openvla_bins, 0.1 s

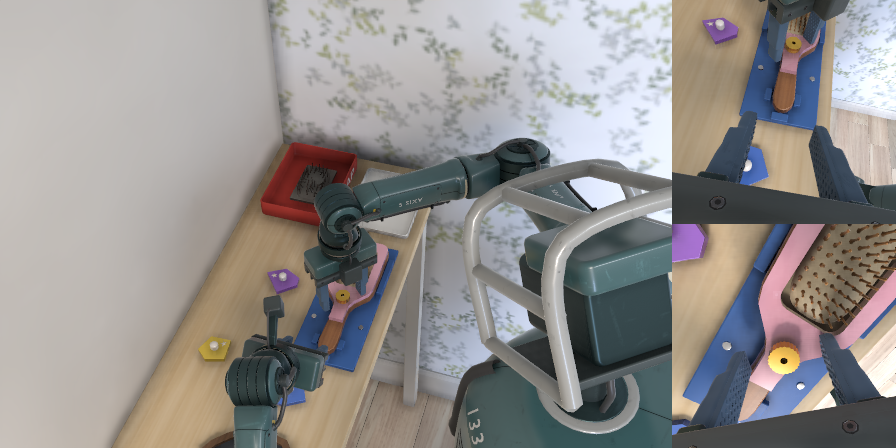R 11 120 1429, 4 69 73, 88 -36 30, 59. L -47 187 1266, 26 -6 96, 95 22 -24, 45. Base. Camera 1170, -4 -68 -73

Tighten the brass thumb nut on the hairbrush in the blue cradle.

128 127 127 128 127 127 143 128 128 128 128 128 128 105 128 128 128
